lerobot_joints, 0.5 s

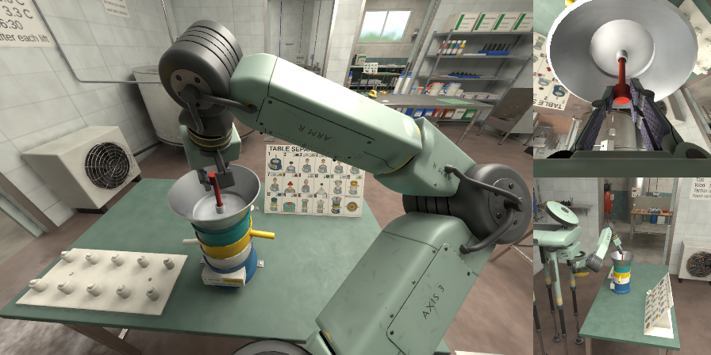R joints 53 112 -42 125 -67 95 -125, 560 143 355, 42 25 -87, -50 87 0, 24. Torso joints 607. Base. Camera 242 5 587, 81 5 -58, 6 -100 0
{"j1.pos": 53.3, "j2.pos": 112.1, "j3.pos": -42.1, "j4.pos": 125.0, "j5.pos": -66.8, "j6.pos": 94.5, "j7.pos": -124.6, "grip.pos": 20, "t1.pos": 606.9, "forward.pos": 0.0, "left.pos": 0.0, "turn_left.pos": 0.0}

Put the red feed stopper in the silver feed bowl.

{"j1.pos": 53.2, "j2.pos": 112.1, "j3.pos": -42.3, "j4.pos": 124.9, "j5.pos": -66.4, "j6.pos": 94.8, "j7.pos": -124.6, "grip.pos": 8, "t1.pos": 606.2, "forward.pos": 0.0, "left.pos": 0.0, "turn_left.pos": 0.0}
